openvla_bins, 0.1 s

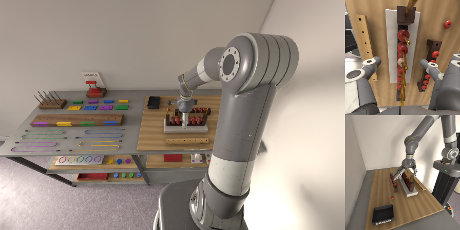R 71 13 854, 0 61 79, -1 -79 61, 104, tips 0 -70 176, 30 123 158, 0 58 178, -30 123 159. Base. Camera 774, 0 -65 -76

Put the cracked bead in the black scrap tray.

128 128 128 128 128 128 144 128 130 129 128 128 128 128 126 128 128 128 128 128 128 128
